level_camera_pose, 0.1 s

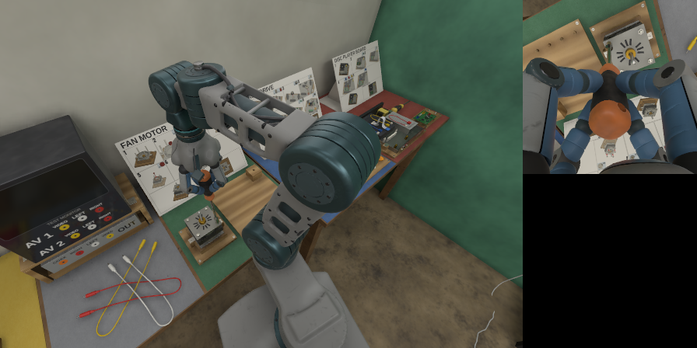R -143 459 376, 0 100 -1, -87 1 49, 26, tips 0 -23 155, 21 0 156, 0 22 157, -21 0 156. Base. Camera 1562, 0 75 66, 100 0 0
R464615344500600499413501549026t500500500i500500500m500500500r500500500 B500500500

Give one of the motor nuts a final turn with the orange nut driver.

R464616345500600499413501550011t500520489i471500482m500468480r529500481
